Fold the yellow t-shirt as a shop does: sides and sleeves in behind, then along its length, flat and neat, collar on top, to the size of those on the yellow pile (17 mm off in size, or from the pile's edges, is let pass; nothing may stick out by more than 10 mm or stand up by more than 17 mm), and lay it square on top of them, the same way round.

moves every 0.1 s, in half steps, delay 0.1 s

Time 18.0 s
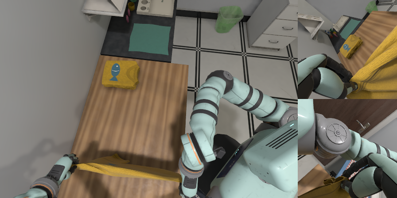C569 R530642231500600500487500401000t512540601i519547605m501545604e564626313 L437642244494600501486500401000t516465603i518452606m508454605e479633177

R507476500 L507476500
R506482502 L507480500
R506486502 L507484500499500502500
hold
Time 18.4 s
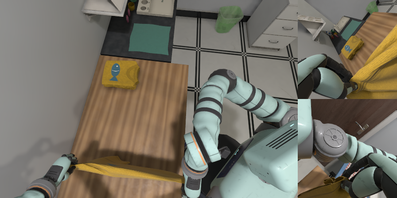C569 R530638232500600500487500401000t512540601i519547605m501545604e565623312 L438638244493600501486500401000t516465603i518452606m508454605e479632178

hold
hold
hold
hold
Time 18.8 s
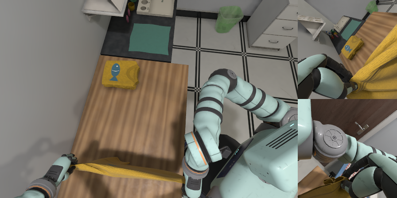C569 R531637232500600500487500401000t512540601i519547605m501545604e565622312 L438638244492600500486499401000t516465603i518452606m508454605e479631178

hold
hold
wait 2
R503490499 L503488499
R503482499 L504480500
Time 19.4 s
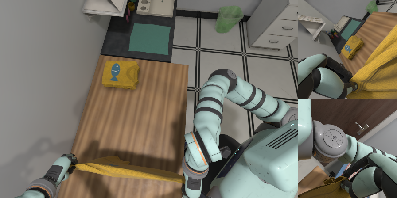C569 R531637232500600500487500401000t512540601i519547605m501545604e565622312 L438637244492600500486499401000t516465603i518452606m508454605e479631178

R506476499 L504476500
R504474500 L504474500
R504472500 L503470499
R504472500 L503472499
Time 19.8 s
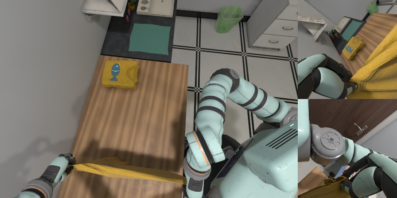C569 R531633231500600500487500401000t512540601i519547605m501545604e566618311 L438633244492600500486499401000t516465603i518452606m508454605e479629181

R503476499 L504476500
R503482499 L504480500
R504490500
hold
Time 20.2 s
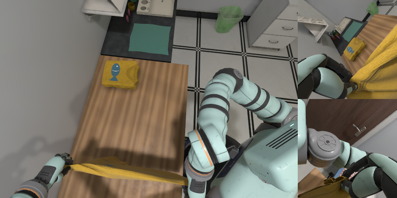C569 R531629231500600500487500401000t512540601i519547605m501545604e567616309 L438629244492600500486499401000t516465603i518452606m508454605e479628183

hold
hold
B499499500
B492493500
B481485500
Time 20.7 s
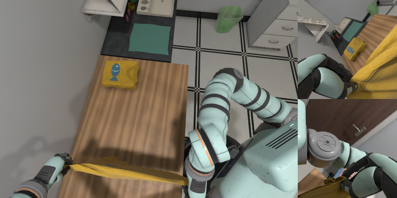C569 R531628231500600500487500401000t512540601i519547605m501545604e567616309 L438629244492600500486499401000t516465603i518452606m508454605e479628183

B475480500
B478482499
B488490500
hold
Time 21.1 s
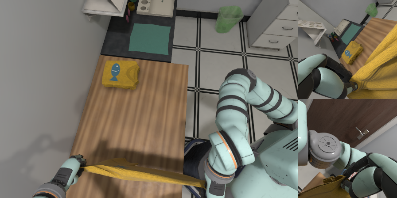C569 R546627230499600500487500401000t512540601i519547605m501545604e580616308 L453627242491600501486499401000t516465603i518452606m508454605e492628182

hold
hold
hold
hold
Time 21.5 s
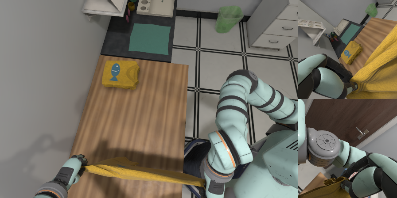C569 R541629231501600500487500401000t512540601i519547605m501545604e579617308 L448630243493600500486499401000t516465603i518452606m508454605e491628182

hold
hold
hold
hold
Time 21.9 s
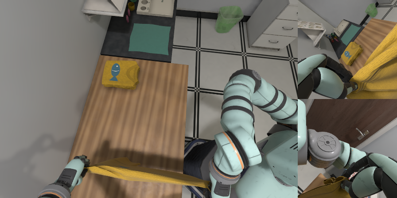C569 R544628230500600500487500401000t512540601i519547605m501545604e579616308 L451628242492600501486499401000t516465603i518452606m508454605e491628182

hold
hold
hold
hold
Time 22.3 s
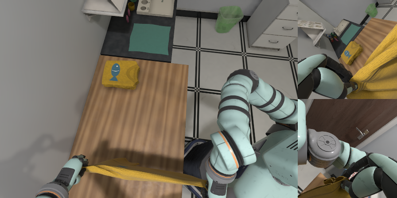C569 R543628230500600500487500401000t512540601i519547605m501545604e579616308 L450629243492600500486499401000t516465603i518452606m508454605e491628182

hold
hold
hold
hold
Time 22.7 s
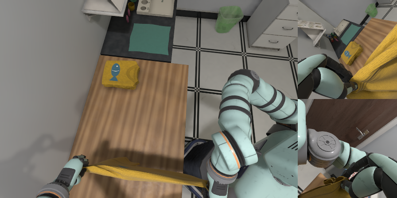C569 R543628230500600500487500401000t512540601i519547605m501545604e579616308 L450629243492600500486499401000t516465603i518452606m508454605e491628182

hold
hold
hold
hold
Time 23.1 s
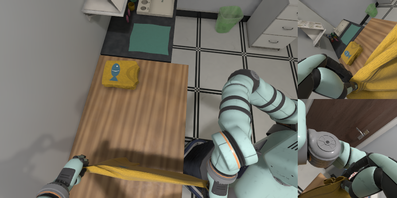C569 R543628230500600500487500401000t512540601i519547605m501545604e579616308 L450629243492600500486499401000t516465603i518452606m508454605e491628182

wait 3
R504508500 L504506500
R502520501 L502518501
R500530504 L500528504
R502534508 L501534510
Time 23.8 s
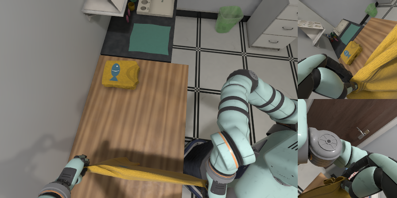C569 R543631230500600500487500401000t512540601i519547605m501545604e579618309 L450631243492600500486499401000t516465603i518452606m508454605e491629181

R504530519 L505530522
R509524531 L507524533502500501500
R509520541 L510518540
R510516544 L511514542
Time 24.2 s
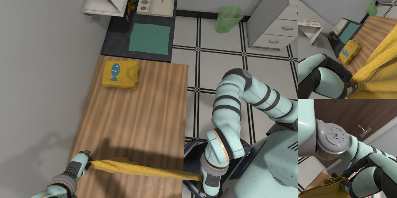C569 R543638234500600500487500401000t512540601i519547605m501545604e579624314 L450638247492600501486500401000t516465603i518452606m508454605e490632180

R510512544 L510512544
R508510543 L508510543
R509510541 L509508541
R508512540 L508510540
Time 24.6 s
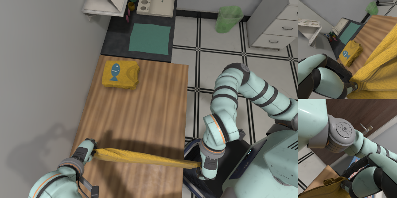C569 R545642245500600500487500401000t512540601i519547605m501545604e583629324 L452642258492600501486500401000t516465603i518452606m508454605e488635186

R509516539 L509516539
R509522534 L508520536
R507526533 L509524531
R507528530 L508528529
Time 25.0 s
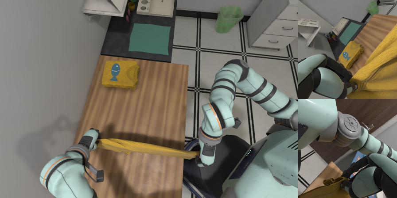C569 R546647254500600500487500401000t512540601i519547605m501545604e586634331 L453647267492600501486500401000t516465603i518452606m508454605e487637191

R507524523 L505524522
R505516515 L506516516
R505506508 L506508506
R504500500 L504500500
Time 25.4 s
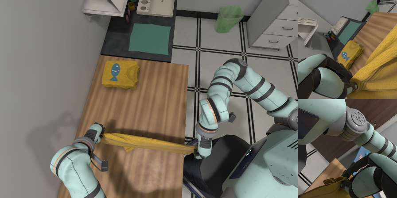C569 R546652258500600500487500401000t512540601i519547605m501545604e588638334 L454652271492600501486500401000t516465603i518452606m508454605e486640192

hold
hold
hold
hold
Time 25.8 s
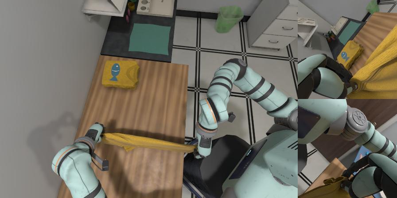C569 R546652258500600500487500401000t512540601i519547605m501545604e588638334 L454653271492600501486500401000t516465603i518452606m508454605e486640192

hold
hold
hold
hold
